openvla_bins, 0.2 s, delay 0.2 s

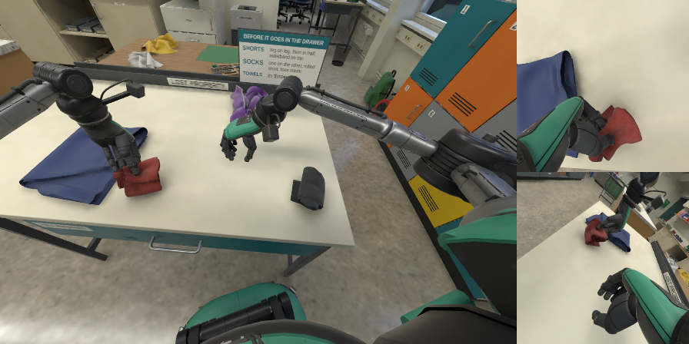R -55 -44 496, -5 62 78, -98 -18 8, 28, tips 15 25 124, 21 68 126, 4 68 126, -13 69 122, -27 70 109. L -329 -7 463, 21 94 28, 35 20 -91, 8, tips 19 -29 126, 22 -54 127, 2 -49 126, -12 -44 120, -27 -48 110. Base. Head -17 41. Camera 1226, 6 -61 -79

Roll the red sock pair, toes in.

128 128 128 128 128 128 73 128 128 128 128 128 128 128 128 128 128 128 128 128 128 128 124 126 135 112 132 122 0 128 128 128 128 128 128 128 128 128 128 128 128 128 128 128 128 128 128 128 128
